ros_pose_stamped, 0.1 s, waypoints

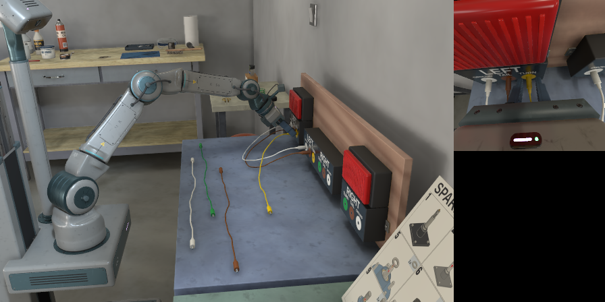R 762 296 75, 70 1 -72, 2 -100 0, 26. Base. Camera 457 -1149 589, 5 93 -37, 100 -6 -4
pose: {position: {x: 0.7623, y: 0.2957, z: 0.0749}, orientation: {x: -0.926, y: -0.006, z: -0.377, w: 0.005}}
gripper: {position: 0.0256}
base: {forward: 0.0000, left: 0.0000, turn_left: 0.000}

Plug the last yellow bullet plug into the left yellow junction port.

pose: {position: {x: 0.7593, y: 0.2952, z: 0.0797}, orientation: {x: -0.927, y: -0.005, z: -0.376, w: 0.000}}
base: {forward: 0.0005, left: 0.0000, turn_left: 0.000}
